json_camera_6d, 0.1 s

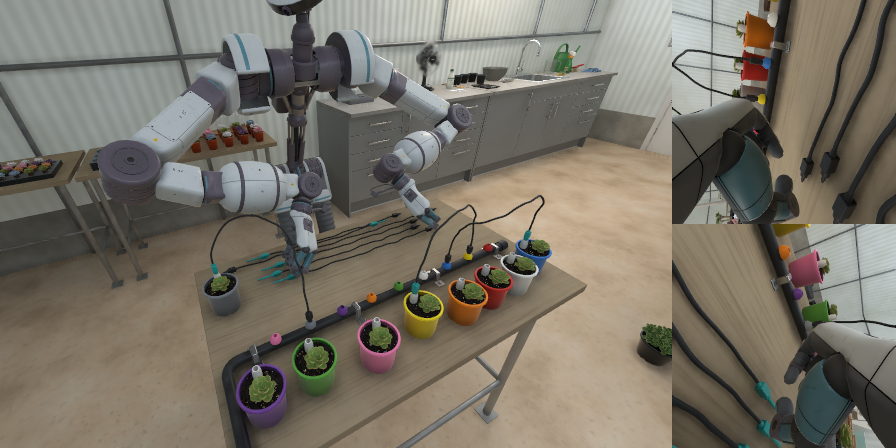R -141 133 901, -53 82 21, 45 48 -75, 10, tips 24 36 133, 26 80 136, 9 54 93. L 348 -11 1097, 69 49 53, -25 -53 81, 14, tips 24 -34 133, 26 -83 135, 8 -55 93. Base. Camera 637, -3 -84 -54
{"right": {"position": [-0.141, 0.133, 0.901], "rotation": [0.718, 0.303, 0.627, 0.455, 0.479, -0.751], "gripper": 0.010, "thumb": [0.024, 0.036, 0.133], "index": [0.026, 0.080, 0.136], "middle": [0.009, 0.054, 0.093]}, "left": {"position": [0.348, -0.011, 1.097], "rotation": [-0.679, 0.692, 0.245, -0.247, -0.529, 0.812], "gripper": 0.014, "thumb": [0.024, -0.034, 0.133], "index": [0.026, -0.083, 0.135], "middle": [0.008, -0.055, 0.093]}, "base": [0.000, 0.000, 0.000]}

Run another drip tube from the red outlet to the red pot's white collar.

{"right": {"position": [-0.141, 0.137, 0.902], "rotation": [0.717, 0.303, 0.627, 0.457, 0.476, -0.752], "gripper": 0.010, "thumb": [0.024, 0.036, 0.133], "index": [0.026, 0.080, 0.135], "middle": [0.009, 0.054, 0.093]}, "left": {"position": [0.348, -0.010, 1.101], "rotation": [-0.665, 0.704, 0.250, -0.253, -0.528, 0.811], "gripper": 0.015, "thumb": [0.024, -0.034, 0.133], "index": [0.026, -0.083, 0.135], "middle": [0.008, -0.055, 0.093]}, "base": [0.000, 0.000, 0.000]}
